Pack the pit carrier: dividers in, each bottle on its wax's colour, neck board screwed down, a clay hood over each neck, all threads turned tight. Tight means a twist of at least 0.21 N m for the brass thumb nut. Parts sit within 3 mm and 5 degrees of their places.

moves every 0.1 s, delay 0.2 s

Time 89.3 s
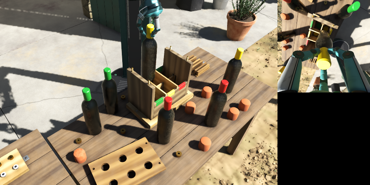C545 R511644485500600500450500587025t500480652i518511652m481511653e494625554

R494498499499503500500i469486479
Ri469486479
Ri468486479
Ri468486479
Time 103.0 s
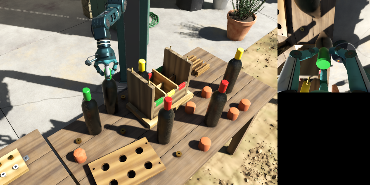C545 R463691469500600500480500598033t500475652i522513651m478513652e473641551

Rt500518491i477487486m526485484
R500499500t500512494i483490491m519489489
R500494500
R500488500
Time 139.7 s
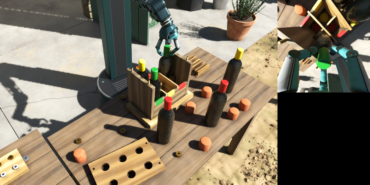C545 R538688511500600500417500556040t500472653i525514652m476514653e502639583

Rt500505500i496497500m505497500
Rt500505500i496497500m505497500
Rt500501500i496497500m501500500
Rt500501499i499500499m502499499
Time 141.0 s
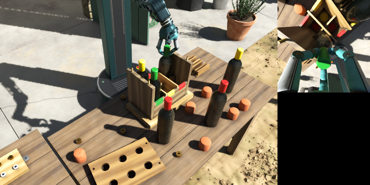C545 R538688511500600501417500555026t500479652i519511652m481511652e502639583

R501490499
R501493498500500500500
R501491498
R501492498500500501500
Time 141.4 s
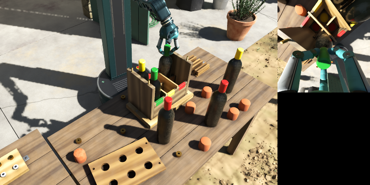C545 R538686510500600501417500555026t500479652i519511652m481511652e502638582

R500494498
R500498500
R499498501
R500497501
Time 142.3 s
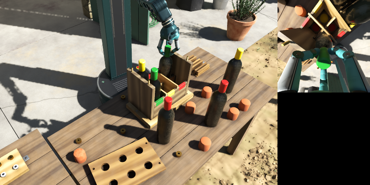C545 R539687509499600501417499555026t500479652i519511652m481511652e503636581

R499494502
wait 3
R500496503
R501496504
R501498504
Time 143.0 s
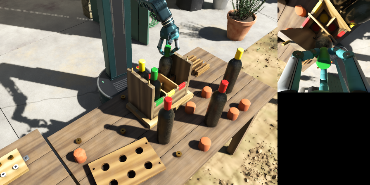C545 R539686509499600501417499555026t500479652i519511652m481511652e503637581

R500503502t500519491i477487486m524485485
Rt500507497i492495496m509495496
R499499501t500499500i501500500m499500500
Rt500499500
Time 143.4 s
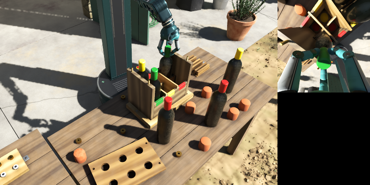C545 R539688510499600501417499555026t500479652i519511652m481511652e503637581

Rt500498500i501501500m499501500
Rt500498500i501501500m499501500
Rt500494500i504502500m495503500
Rt500492500i508504500m492504499
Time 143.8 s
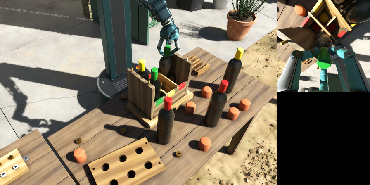C545 R539687510499600500417499555032t500476652i522512652m478513653e503637581

Rt500493500i508505499
Ri504502500m496502500
hold
hold
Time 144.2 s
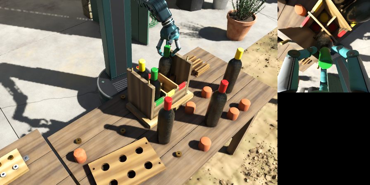C545 R539688510499600501417499555048t500468652i529517652m472516652e503637581

Rm501500500
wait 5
R500500499
hold
hold
hold
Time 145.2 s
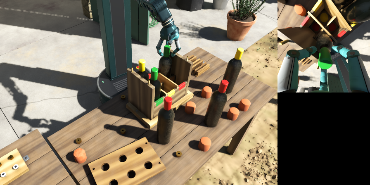C545 R539688510499600501417499555048t500468652i528516652m472516653e503637581

R499492501
R498483501
R498473501
R499467501t500499500i501500500m499500500
R501469501501501500500
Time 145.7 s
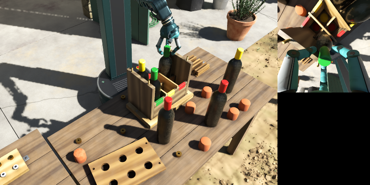C545 R538683510499600500417499555048t500468652i528516652m472516653e503637581

R505476502501502500500t500499500
R516484504502503499500
R526491506502503499500
R532498507502500500500
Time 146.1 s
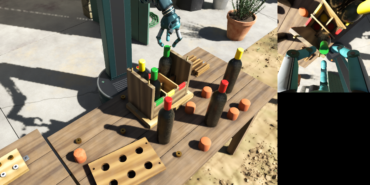C545 R540671511500600501418499557049t500467652i529517652m471517653e505634579

R532504508501497502500
R525505506501496502500
R515504504500495502500
R506502501
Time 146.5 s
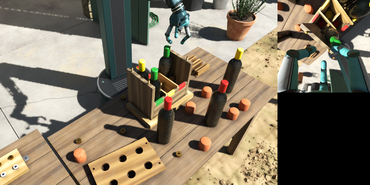C545 R552671514498600504417497556050t500467652i529517652m471517653e512630579

hold
hold
hold
hold
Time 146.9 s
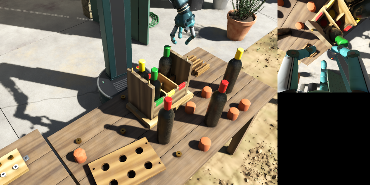C545 R555672514497600504415496553050t500467652i529517652m471517653e513629579

B506500499
B517500498
B530500496
B541500494
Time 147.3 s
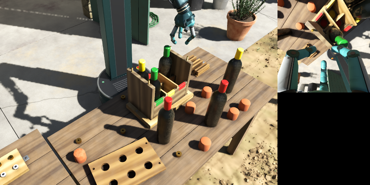C545 R555671513497600503416496554050t500467652i529517652m471517653e514629576

B550500492
B558500492
B563499491
B567499490
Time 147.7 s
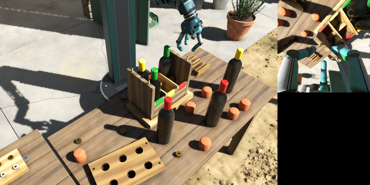C545 R564672493497600504417496555050t500467652i529517652m471517653e523629559

B567499491
B565500492
B561500492
B555500492
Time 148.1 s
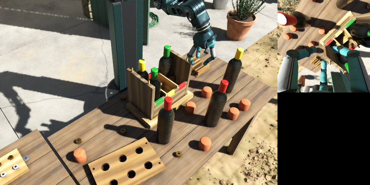C545 R573672466497600504418496557050t500467652i529517652m471517653e535629533

B547500492
B537500494
B525500496
B513500498
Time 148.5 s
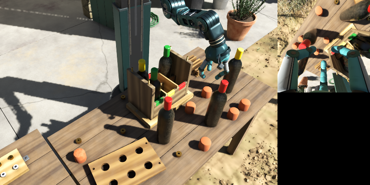C545 R580672446497600504419495559050t500467652i529517652m471517653e543629514

hold
hold
hold
hold
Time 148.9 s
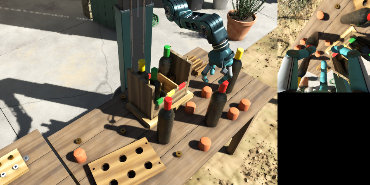C545 R581672443497600504420496559050t500467652i529517652m471517653e544629511

hold
hold
R500500500
hold
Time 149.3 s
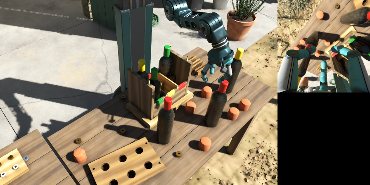C545 R581672443497600504420496559050t500467652i529517652m471517653e544629511

hold
hold
R507501501499499499500
R516502502498499498500
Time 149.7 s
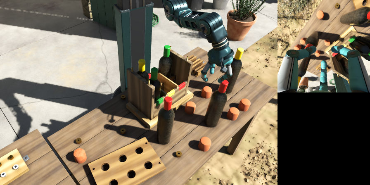C545 R581672444497600504420496559050t500467652i529517652m471517653e544629511

R524501505499499498500
R528500507499498499500
R528500508
R525503508498498499500
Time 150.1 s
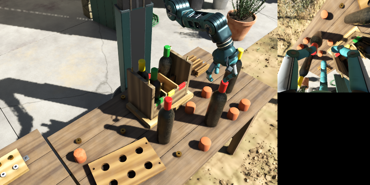C545 R590672445500600502418499558050t500467652i529517652m471517653e548628512

R516507505
R508510503
R502507501500499500500
hold
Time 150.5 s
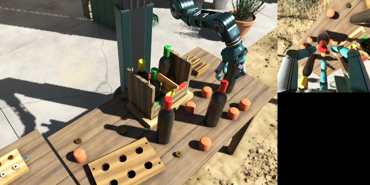C545 R597675447500600500417500556050t500467652i529517652m471517653e551628514

hold
R501507500
R502514499
R501520499
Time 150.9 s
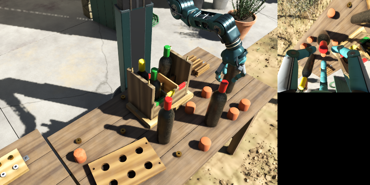C545 R598676447500600500417500555050t500467652i529517652m471517653e551629514

R500521499
R500523500
R500521500t500503500i498499500m503498500
R500518501t500503499i496498499m504497498
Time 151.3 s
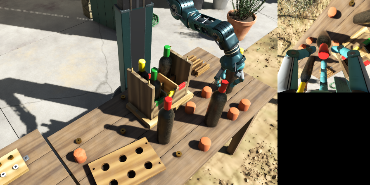C545 R598685447500600500417500556050t500467652i529517652m471517653e551629515

R500514501t500509497i488493496m513493495
R500508500t500501500i499500500m501499500
Rt500505499i493496498m507496498
Rt500510498i489494496m511493496
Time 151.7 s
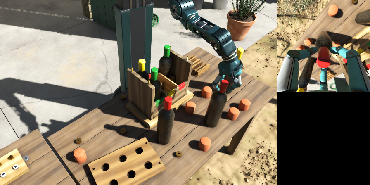C545 R598691447500600500417500555034t500473651i521512650m479512650e551629515

Rt500500501i500500501m499500501
Rt500501502i504503502m496502502
Rt500500501i497499499m503498499
Rt500513495i483490492m517490492
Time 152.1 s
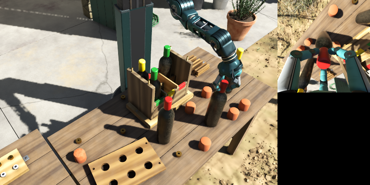C545 R598691447500600500417500555033t500475652i521512651m478513651e551629515

Rt500522489i471484483m529483483
Ri475485485
Rt500513493i481489490m520488489
R500494500t500513494
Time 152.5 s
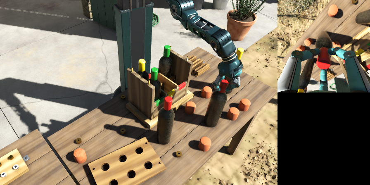C545 R598691447500600500417500555026t500479651i518510650m481511651e551629515

R500488500m521488489
R501481498t500515493i479488488m523487487
R501474499t500518491i476486485m526485484
R500468500t500520489i473485482m528484481
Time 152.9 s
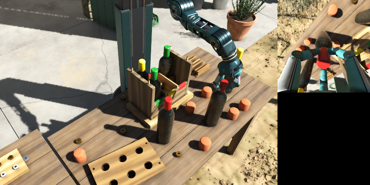C545 R598689447500600501417499555026t500479651i518511651m481511651e551630515

R499462502t500521489
R500466501m528484481
R500476501t500520489
R500488501
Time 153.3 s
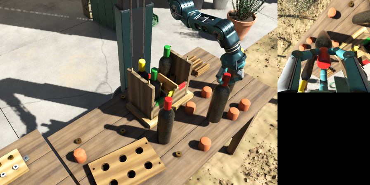C545 R598677447500600500417500556026t500479651i518510651m481511651e551629514

hold
R499495501
hold
hold
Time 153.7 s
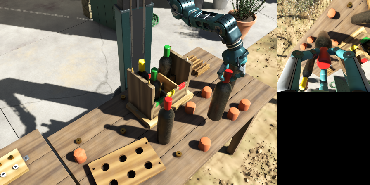C545 R598675447500600500417500555026t500479651i518510651m481511651e552628514

hold
R499495502
R499494502
hold
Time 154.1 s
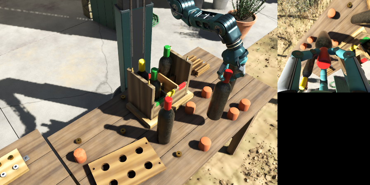C545 R598675447500600500417500555026t500479651i518510651m481511651e551628514

hold
hold
R499491502
R499487502
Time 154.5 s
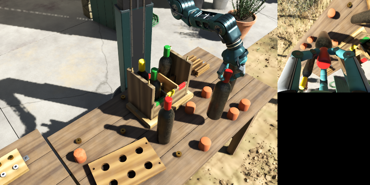C545 R598675447500600500417500555026t500479651i518510651m481511651e551628514

R498478502500501500500
R497470502
R495460501499501500500t500519490i472484482m529484481
R493453500
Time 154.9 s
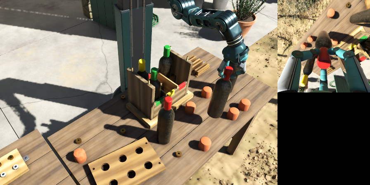C545 R598668447500600501417500556026t500479651i518510651m481511651e552627513

R492447497500501500500
R491445495
R491446493500499500500
R492448491
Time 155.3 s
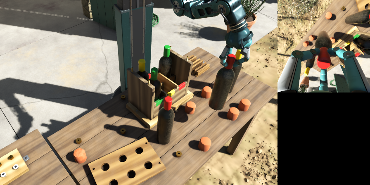C545 R595649446500600500418500557026t500479651i518510651m481511651e552619509

R493453491500498500500
R494458491500498500500
R495466493500498500500
R497473496
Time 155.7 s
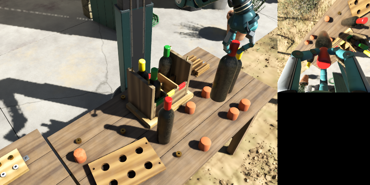C545 R592632441499600500416499555026t500479651i518510651m481511651e552606503

R498484499i472484480m529483480
R499491501499499499500
hold
hold
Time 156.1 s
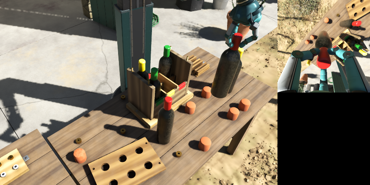C545 R591626440500600500416500554026t500479651i518510651m481511651e552600502

hold
B493500497
B482500491
B468500485
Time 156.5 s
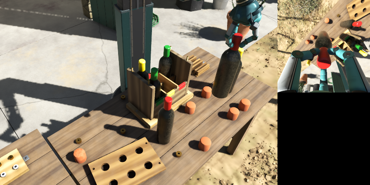C545 R591626440500600500416500554026t500479651i518510651m481511651e551601502

B456501479
R493490508 B447501474
B440502472
B436502471
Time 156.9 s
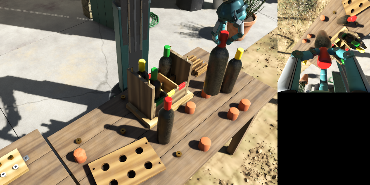C545 R574626450500600500419500558026t500479651i518510651m481511651e538601515

B435502470
B437502472
B442501474
B449501477
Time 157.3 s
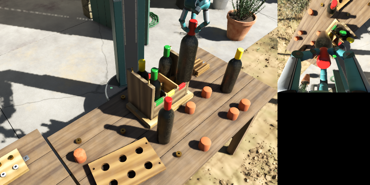C545 R549626470500600500424500565026t500479651i518510651m481511651e519600537

B459501481
B471501486
R502497498 B485500494
hold
